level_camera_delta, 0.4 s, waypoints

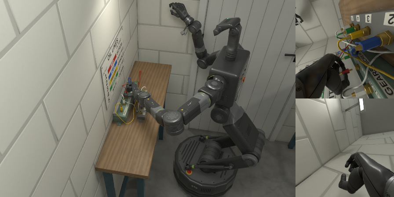R 154 865 1838, -72 2 69, -23 -95 -22, 12, tips 17 28 106, 17 66 108, 6 44 74, -10 40 66, -22 40 60. L -148 1183 1317, -88 37 31, -31 6 -95, 2, tips 18 -35 106, 20 -58 107, 6 -45 62, -10 -44 55, -22 -42 50. Base. Camera 1296, 0 69 73, 100 0 0

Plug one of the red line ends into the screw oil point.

R500500500500500500501t500500501i500500500m500500500r500500499l500500500 L501502501500500500498t502491496i501508497m500500500r500500500l501500500
